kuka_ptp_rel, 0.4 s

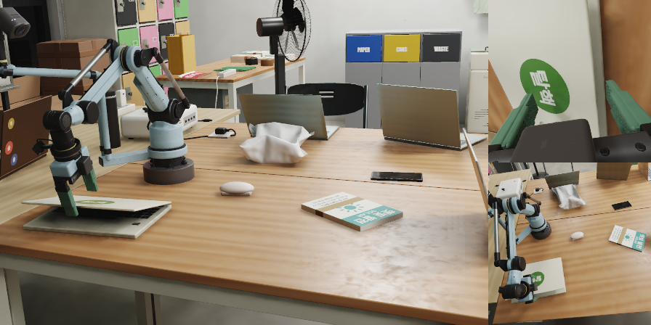R joints 48 45 114 -1 106 -94, 293 -333 79, -20 20 -96, 69 -67 -28, 94. Camera 1726 -615 543, -86 44 -27, 46 89 -4

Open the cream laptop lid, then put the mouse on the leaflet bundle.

PTP_REL {A1 -0.09, A2 1.94, A3 2.00, A4 -0.30, A5 5.76, A6 -0.03}
